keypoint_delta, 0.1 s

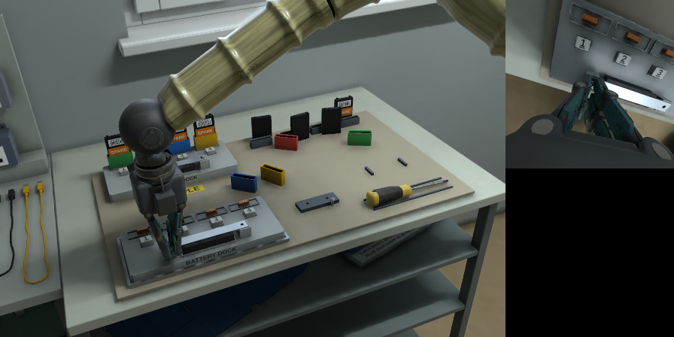R -181 591 698, 0 100 0, 92 0 40, 8. Base. Camera 667, -3 54 84, 100 5 0

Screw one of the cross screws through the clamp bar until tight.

R496501500505500510494499489 B500500500
